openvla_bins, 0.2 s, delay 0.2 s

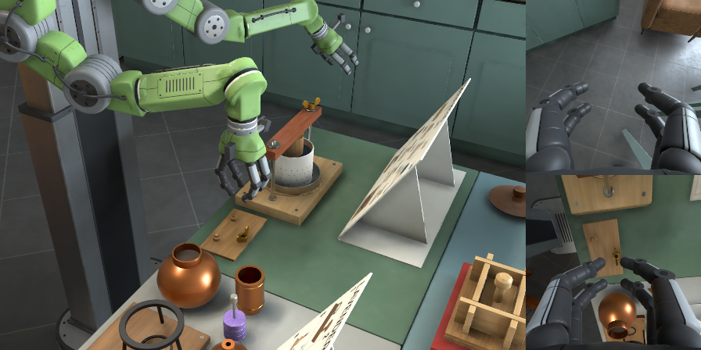R -42 30 1266, -1 82 57, 83 32 -45, 20, tips 18 -18 146, 18 18 146, -18 18 146, -18 -17 146. L 250 -353 1850, 54 45 71, 52 48 -70, 69, tips 19 43 147, 18 -43 146, -18 -42 147, -18 43 146. Base. Camera 1676, 1 -83 -56

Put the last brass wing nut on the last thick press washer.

127 147 138 128 124 126 40 128 128 128 128 128 128 128 128 128 128 128 128 128 128 128 128 128 128 142 128 128 128 128 128 128 128 128 128 128 128 128 128 128 128
